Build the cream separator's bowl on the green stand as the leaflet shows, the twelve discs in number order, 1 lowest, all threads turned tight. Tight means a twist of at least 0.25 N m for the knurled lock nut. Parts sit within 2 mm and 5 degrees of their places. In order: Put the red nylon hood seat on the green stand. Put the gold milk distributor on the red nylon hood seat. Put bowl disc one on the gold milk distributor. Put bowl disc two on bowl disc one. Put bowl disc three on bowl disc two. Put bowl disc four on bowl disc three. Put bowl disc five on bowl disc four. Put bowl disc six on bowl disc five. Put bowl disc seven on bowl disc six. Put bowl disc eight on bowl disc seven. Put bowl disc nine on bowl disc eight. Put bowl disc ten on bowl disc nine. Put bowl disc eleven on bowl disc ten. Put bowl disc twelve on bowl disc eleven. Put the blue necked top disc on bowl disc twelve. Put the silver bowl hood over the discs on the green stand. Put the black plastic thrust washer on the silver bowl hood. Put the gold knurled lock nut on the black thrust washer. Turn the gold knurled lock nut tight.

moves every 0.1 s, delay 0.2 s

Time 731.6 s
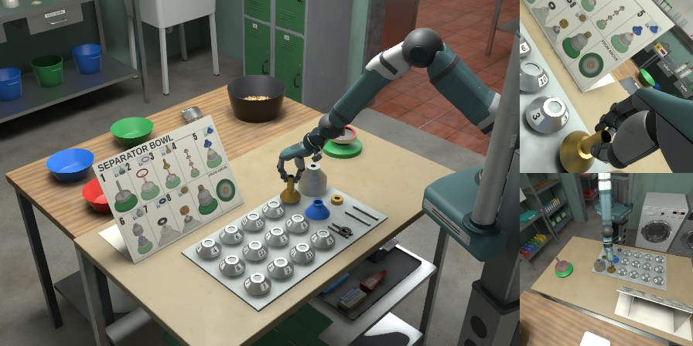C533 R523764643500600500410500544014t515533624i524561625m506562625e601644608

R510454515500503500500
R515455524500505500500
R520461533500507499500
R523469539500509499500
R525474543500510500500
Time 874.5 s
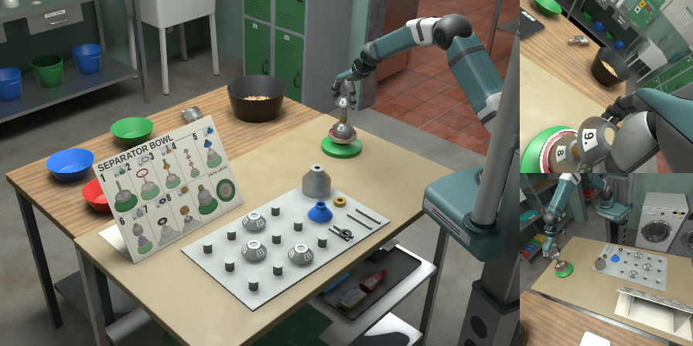C533 R574741727503600497450504587069t516504625i524587625m506588625e627645637

hold
R500511500501501501500
R500523500502501502500
R500532500502501502500
R500534501
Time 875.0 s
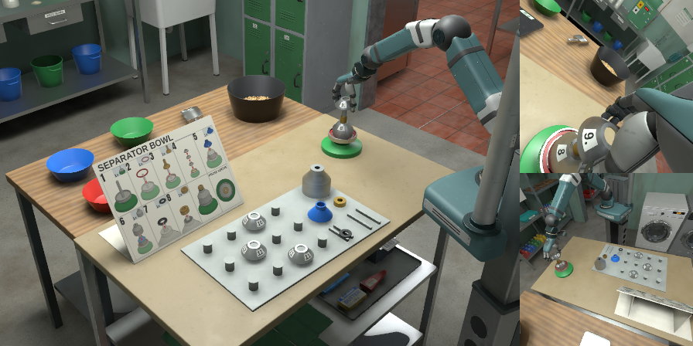C533 R574744727502600499451502587069t516504625i524587625m506588625e627645638

R500531500t499506500i499497501
R500524500
R500518499
R500514500
R500508500
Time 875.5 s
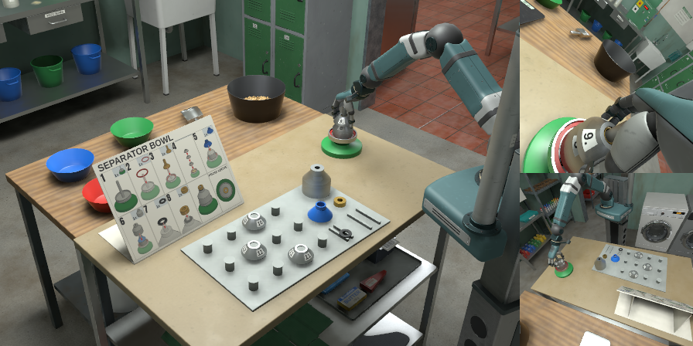C533 R574760727501600500451501587069t515504625i524587626m506588625e624654643

hold
hold
hold
R500500500
Rt500503500i500499500m500499500
Rt501500500i500499500m500499500
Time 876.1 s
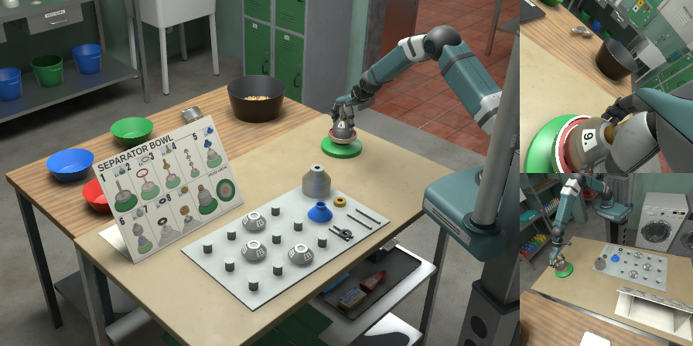C533 R574763727501600500451501587069t515504625i524587626m506588625e624655644

Rt500498500i500502500m500502500
Rt500498500i500503500m500502500
Ri500502500m500502500
Rt499500500i500502500m500504500
Ri500502500
hold
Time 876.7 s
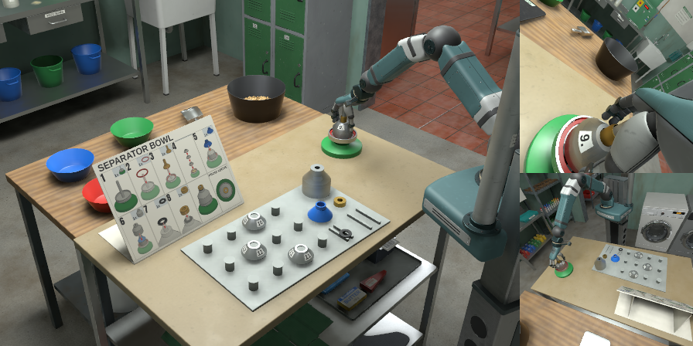C533 R574763727501600500451501587074t515501625i524590626m506590625e624655644

R500494500
R500482500t500499500i500501499
R495475491500498500500
R485477476500495500500
R476484464500493500500i500501500
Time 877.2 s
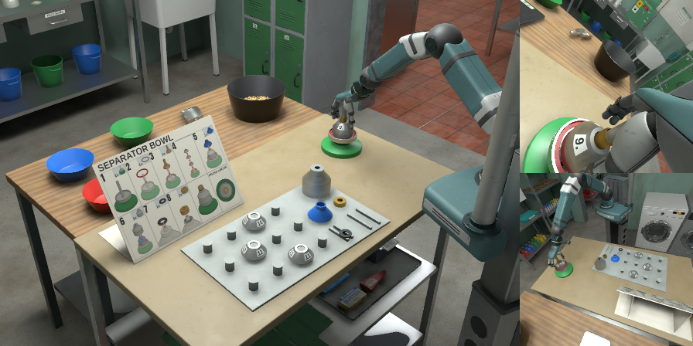C533 R573756726501600500450500587076t515501625i524592625m506593625e625651641

R471492458500492500500
R469497455500491500500
R469499454500491500500
R468499453499491500500
R468499453499491500500
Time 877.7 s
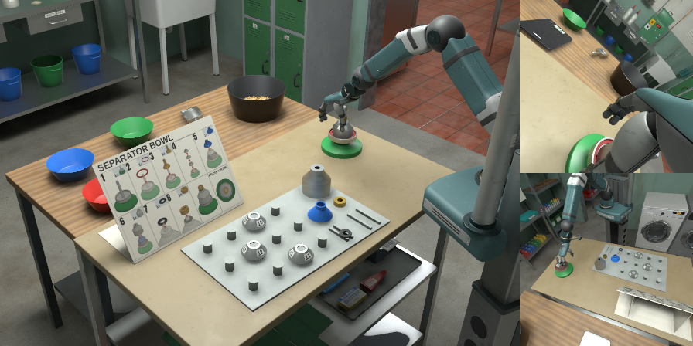C533 R559752705501600501438500578077t515500625i524593625m506593625e620642630

R468499453500491500500
R468500453500490500500
R468500453500490500500
R468502453500490501500
R468504453500490501500
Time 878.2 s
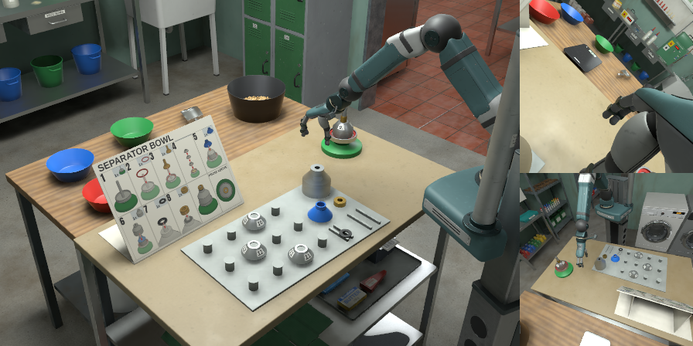C533 R542752680501600501425500566077t515500625i524593625m506593625e614639620

R468505453499490500500
R468506453499490500500
R469508453499490500500
R469510453500490501500
R469511454500491501500
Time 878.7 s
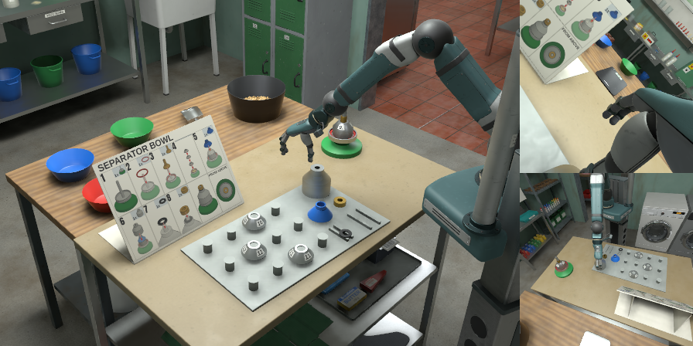C533 R527754658500600501415500552077t515500625i524593625m506593625e608640613

R470513454499491500500
R470514454500491500500
R470516454500491501500
R471518455500491501500
R471519456500491501500
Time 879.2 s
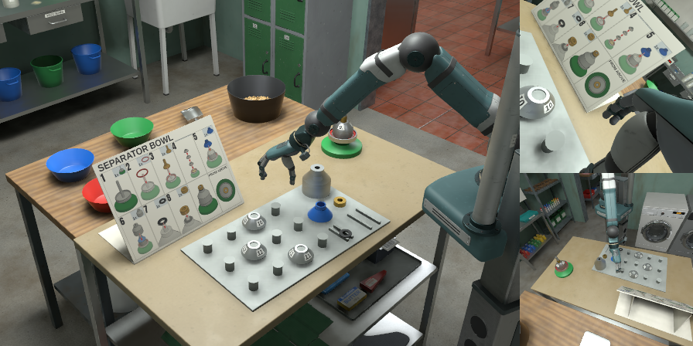C533 R509762632500600501406500535077t515500625i524593625m506593625e596647603

R472520458500492500500
R476519463500493500500
R482515472500495501500
R490509483
R496503493
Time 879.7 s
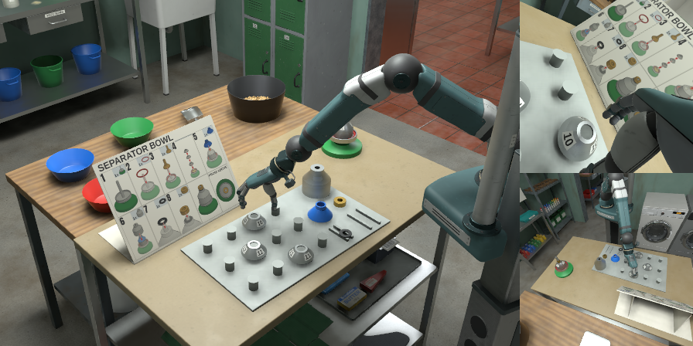C533 R496772613500600501402499522077t515500625i524593625m506593625e586657596

R499501497500500500500
R500500499
hold
R500505500
R500514501
